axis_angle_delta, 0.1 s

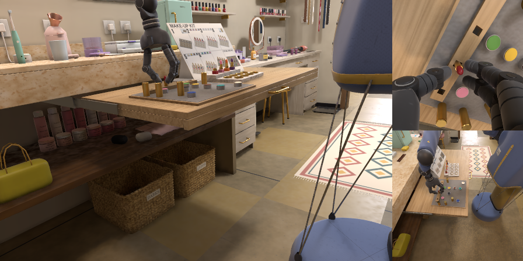R 732 128 868, -13 -3 -99, -97 -22 14, 19, tips 0 -22 177, 15 20 178, -15 20 178. Base. Camera 164 985 987, 44 -84 -31, -89 -44 -7

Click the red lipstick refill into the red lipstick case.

position: -0.1 -0.1 -0.2; thumb: 0.0 0.0 0.0; index: 0.0 0.0 -0.1; middle: 0.0 0.0 0.0
base: 0.0 0.0 0.0
